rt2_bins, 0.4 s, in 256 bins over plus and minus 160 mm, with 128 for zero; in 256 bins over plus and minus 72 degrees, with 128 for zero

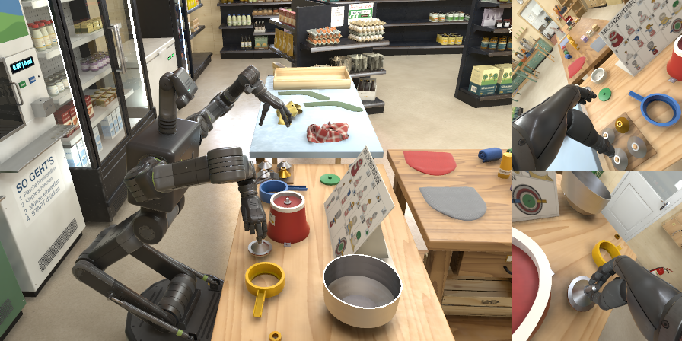R 399 -122 72, 0 0 -100, 46 -89 0, 8, tips 15 35 124, 25 56 126, 6 58 125, -10 40 63, -21 39 57. L 369 373 283, 0 0 -100, -100 0 0, 96, tips 15 12 123, 21 -106 124, 4 -106 125, -13 -107 122, -28 -104 102. Base. Camera 664 -1227 922, -21 86 -47, 98 21 -4

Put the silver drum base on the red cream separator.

0 128 128 131 128 128 128 255 128 128 128 128 127 128 128 128 128 128 128 126 128 128 127 128 128 128 128 128 128 0 128 128 128 128 128 128 128 128 128 128 128 128 128 128 128 128 128 128
